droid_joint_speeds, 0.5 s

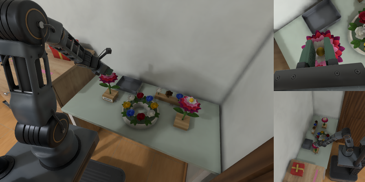R joints -7 12 129 -89 25 -63, 513 -23 225, 62 -35 -70, -50 -86 -1, 22. Torso joints 511. Camera -111 -340 720, 71 16 -69, 26 -96 5

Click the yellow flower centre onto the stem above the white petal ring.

[-0.01, -0.16, -0.03, 0.41, 0.03, -0.44, 0.34, 0.001]
